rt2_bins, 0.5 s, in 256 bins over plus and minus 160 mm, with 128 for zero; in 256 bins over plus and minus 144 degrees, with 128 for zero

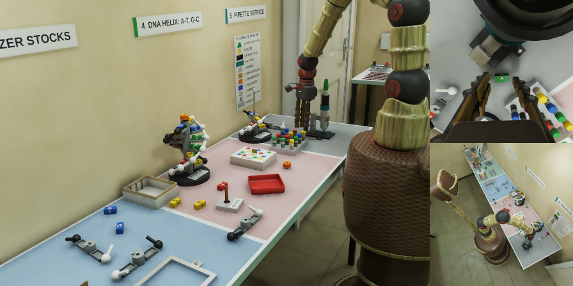R 350 -365 61, 5 3 -100, -45 89 0, 49. Base. Camera 322 1284 603, 24 -91 -35, -97 -23 -5

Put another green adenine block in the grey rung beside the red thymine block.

0 128 129 108 127 130 128 161 128 128 128
